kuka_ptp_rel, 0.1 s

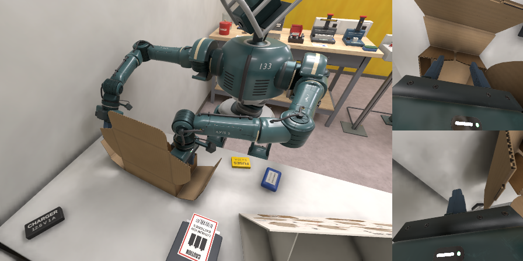R joints 74 90 -83 106 76 -54 25, 462 -479 78, 50 -3 -87, 6 100 0, 0. L joints 87 -3 -88 70 86 -90 -21, 470 -87 85, 1 -1 -100, 100 -5 1, 62. Torso joints 382. Base. Camera 823 128 628, -67 -33 -66, -44 90 0

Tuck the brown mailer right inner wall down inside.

R: PTP_REL {A1 0.18, A2 -1.07, A3 0.64, A4 1.81, A5 -1.46, A6 -1.70, A7 2.99}
R: GRIP(15.0)
L: PTP_REL {A1 0.00, A2 -0.09, A3 -0.01, A4 -0.15, A5 0.01, A6 -0.01, A7 -0.06}
L: GRIP(62.6)
